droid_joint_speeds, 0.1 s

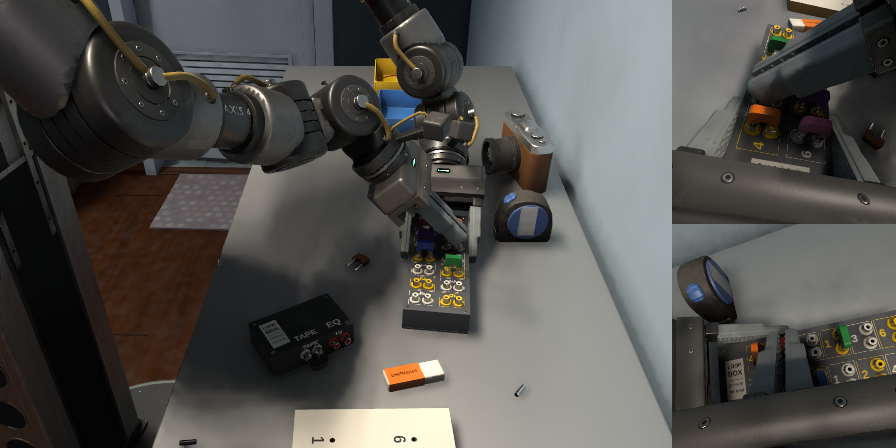R joints 29 -4 -87 61 26 -58 -120, 515 63 58, 68 6 -73, 8 -100 0, 5. L joints 40 14 -94 33 -14 46 -151, 497 71 21, 7 -89 -46, -100 -8 0, 75. Torso joints 945. Camera 538 -611 522, -21 80 -56, 97 24 -3

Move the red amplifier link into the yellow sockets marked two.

[0.03, 0.05, -0.10, 0.16, 0.13, -0.09, -0.03, 1.00, 0.00, 0.02, 0.01, 0.05, 0.00, -0.04, -0.01, 0.41, 0.000]
